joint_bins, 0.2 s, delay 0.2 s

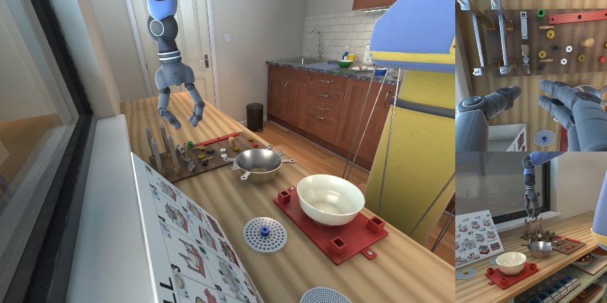R joints 106 43 -126 92 -66 14 -31, 805 -372 208, -6 1 -100, -98 20 6, 29, tips 0 -28 177, 15 23 178, -15 23 178. Torso joints 920. Base. Camera 1030 261 455, -44 -75 -49, -84 54 -6

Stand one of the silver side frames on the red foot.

124 128 125 113 130 132 109 20 128 134 126 128 126 127 128 125 127 128 128 128 128
